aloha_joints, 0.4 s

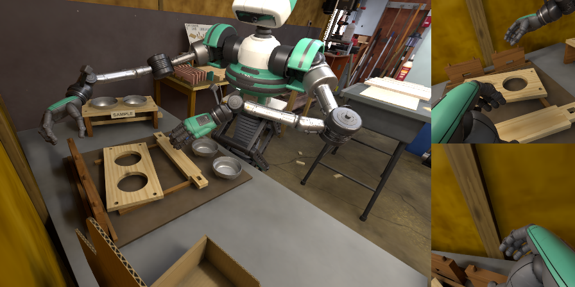R joints 71 32 -49 44 99 -38 9, 762 -222 141, 21 74 -64, 98 -19 10, 51, tips 15 14 124, 21 80 126, 4 80 125, -12 80 122, -27 81 109. L joints 65 45 -74 119 35 -49 75, 482 -25 105, 4 -48 -87, -96 23 -17, 62, tips 15 -11 125, 21 -87 126, 4 -89 125, -12 -90 122, -27 -92 108. Torso joints 239. Base. Camera 956 412 502, -72 -45 -53, -59 80 11
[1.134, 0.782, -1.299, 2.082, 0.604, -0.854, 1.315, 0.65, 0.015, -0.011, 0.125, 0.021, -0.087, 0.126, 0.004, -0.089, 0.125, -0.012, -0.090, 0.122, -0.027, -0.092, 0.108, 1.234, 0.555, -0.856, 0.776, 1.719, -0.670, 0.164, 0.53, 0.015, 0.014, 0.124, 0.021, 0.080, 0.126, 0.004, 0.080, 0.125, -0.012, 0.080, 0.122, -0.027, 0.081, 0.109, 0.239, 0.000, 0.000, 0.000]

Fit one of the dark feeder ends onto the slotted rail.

[1.261, 0.664, -1.389, 1.871, 0.875, -0.884, 1.059, 0.72, 0.015, -0.005, 0.124, 0.021, -0.089, 0.125, 0.004, -0.089, 0.125, -0.012, -0.090, 0.122, -0.027, -0.093, 0.109, 1.240, 0.538, -0.849, 0.742, 1.729, -0.681, 0.137, 0.33, 0.016, 0.031, 0.122, 0.021, 0.070, 0.125, 0.004, 0.074, 0.125, -0.012, 0.076, 0.122, -0.027, 0.078, 0.109, 0.240, 0.000, 0.000, 0.001]
